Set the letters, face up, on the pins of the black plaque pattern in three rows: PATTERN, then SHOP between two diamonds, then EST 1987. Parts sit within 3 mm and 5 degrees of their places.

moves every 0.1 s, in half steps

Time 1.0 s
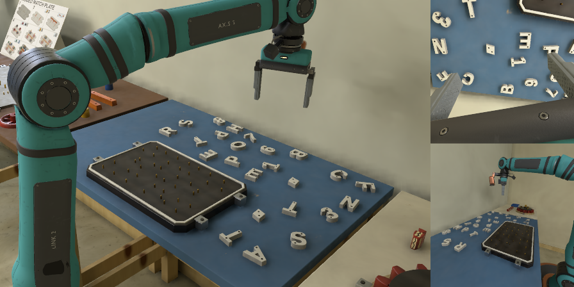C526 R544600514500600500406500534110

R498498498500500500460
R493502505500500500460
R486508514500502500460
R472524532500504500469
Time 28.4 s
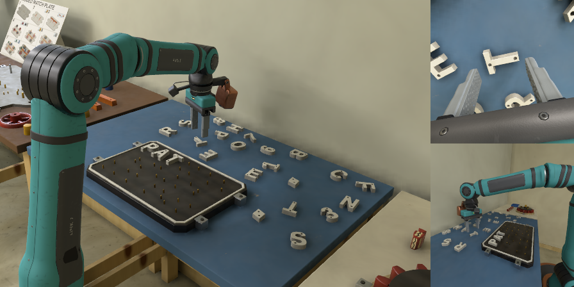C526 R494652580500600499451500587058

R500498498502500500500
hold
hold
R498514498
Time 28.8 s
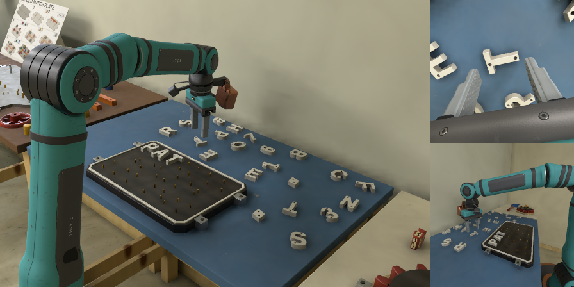C526 R494652580500600500451500587058

R498528498
R498540498
R498538498
R498528498
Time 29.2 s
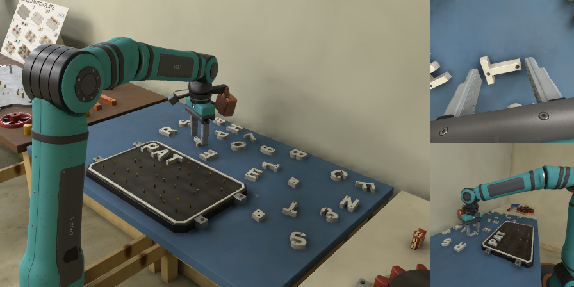C526 R493659580500600500451500587058

R498516498
hold
hold
hold
R500498498500500500482
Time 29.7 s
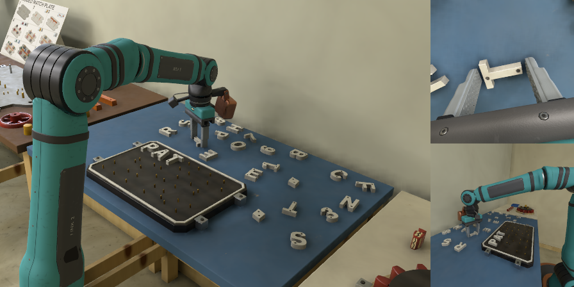C526 R493661580500600500451500587058

hold
hold
hold
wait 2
R498482498500500500490
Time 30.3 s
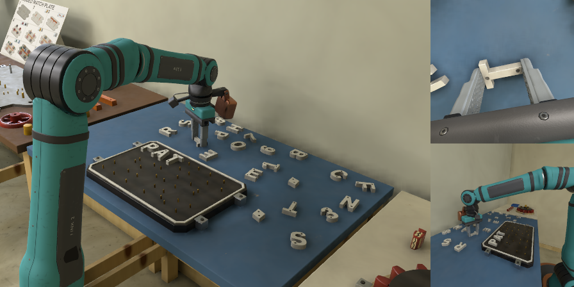C526 R493661580500600500451500587047

R497464496500498500500
R496444488500490500500
R495434476500476500500
R492438455500452500500
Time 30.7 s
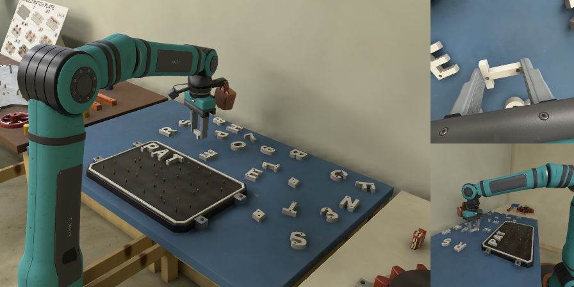C526 R493652577500600500443500582047

R487452433500428500500
R484472411500406500500
R480486400500392500500
R479496392500384500500
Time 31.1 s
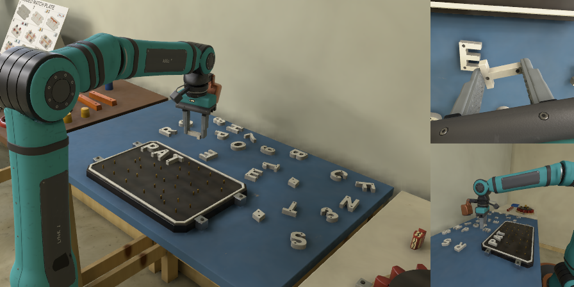C526 R490647562500600500407500536047

R479498390500382500500
R481498390500380500500
R479498392500382500500
R480504400498390498500
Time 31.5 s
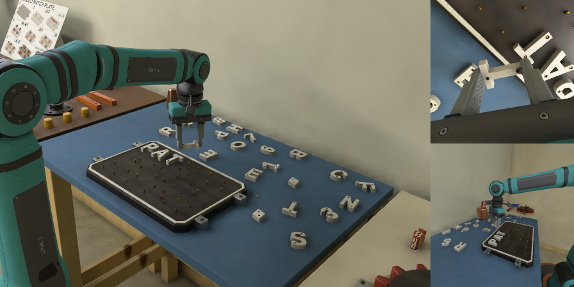C526 R487647542500600501407500463047

R484510411498404498500
R489516435498428500500
R492516457500454500500
R495512478500476500500
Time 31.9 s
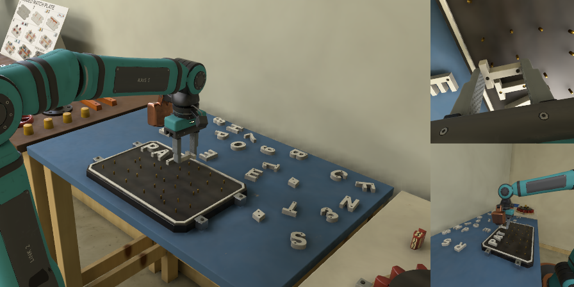C526 R485650531500600500430500428047

hold
hold
hold
R500506498
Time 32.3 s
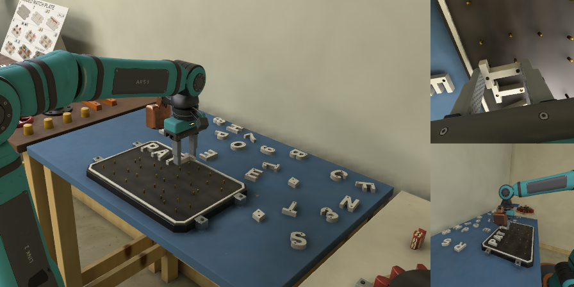C526 R485651531500600500432500427047

R500514498
R498522500
R498522500
R498518498
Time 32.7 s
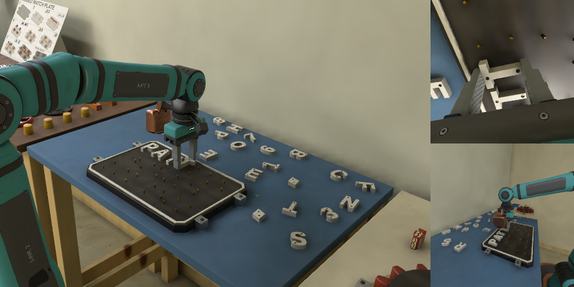C526 R485655531500600500432500427047

R500512498500500500511
hold
hold
hold
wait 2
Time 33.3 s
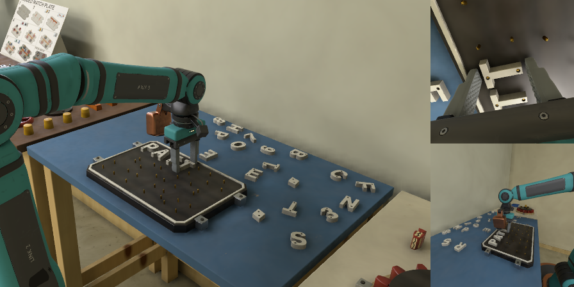C526 R485656531500600500432500427058

R498482498
R500466498
R510456499
R526460498500498500500
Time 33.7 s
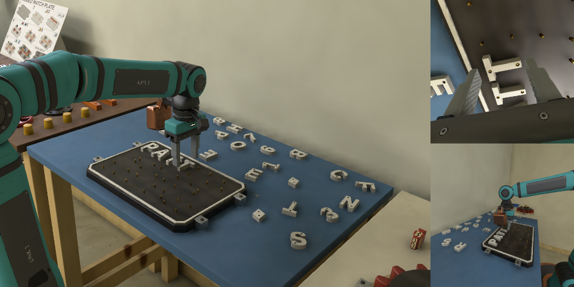C526 R485652531500600500432500427058

R554470499500494500500
R580480497500492500500
R606488495500488500500
R621494496500488500500
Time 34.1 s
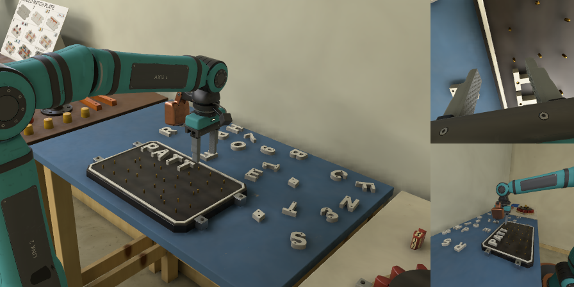C526 R501647530500600500436500423058

R631498496500486500500
R631500496500486498500
R621506496500488498500
R604514496500490498500
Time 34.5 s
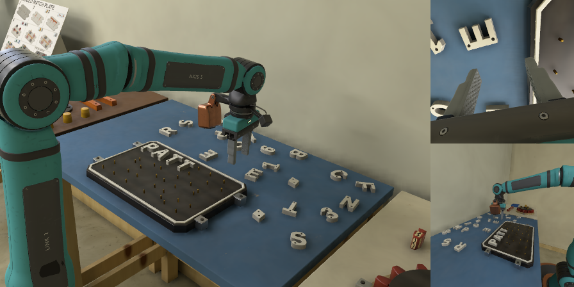C526 R521648530499600501442500419058

R578522497500492498500
R552526499500494498500
R524518499
hold
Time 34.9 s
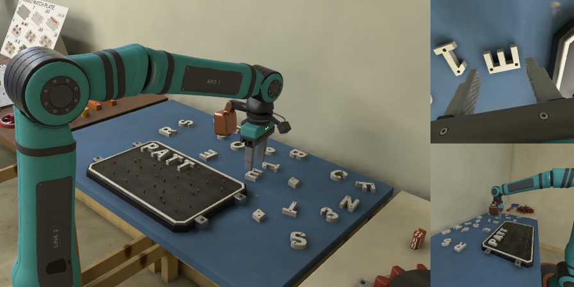C526 R533652530500600500445500416058

hold
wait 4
R496498501
hold
hold
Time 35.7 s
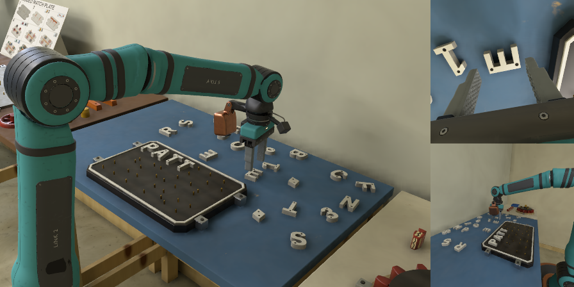C526 R533652530500600500445500416058

R498496498
hold
R498500498
R498512498
R498528498
R498536498
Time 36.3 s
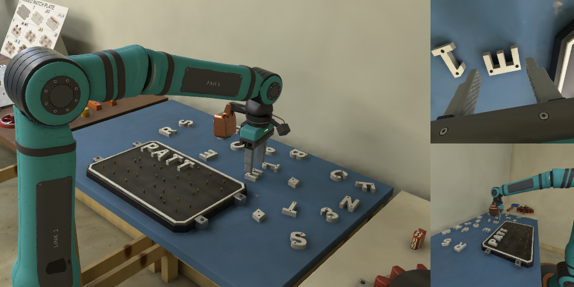C526 R533654530500600500445500416058

R498538498
R498528498
R498518498500498500500
hold
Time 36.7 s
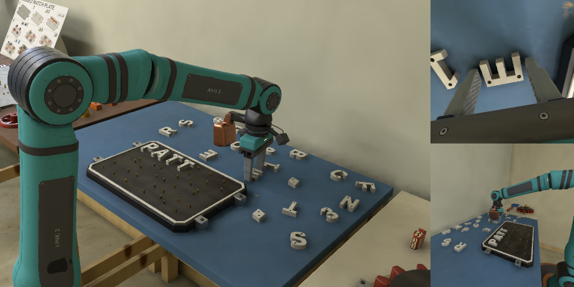C526 R533661530500600500446500416058

hold
hold
R498496498500500500482
hold
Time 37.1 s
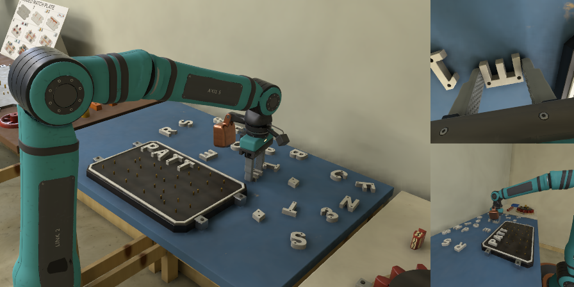C526 R533661530500600500446500416047

hold
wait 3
R498482500500500498490
R496464499
R485442496500502500500
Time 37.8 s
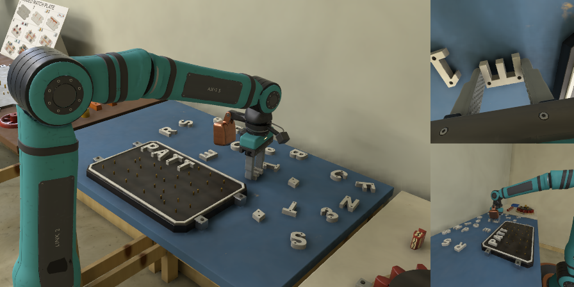C526 R533659530500600500446500416046

R467434492500504500500
R438438488500508500500
R409452482500512500500
R380470478500514500500
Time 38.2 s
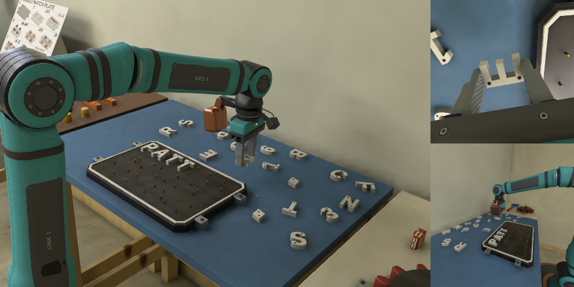C526 R524648528500600500442500418046

R365486476500516500500
R367500476500516500500
R382510476500514502500
R411518482500512502500
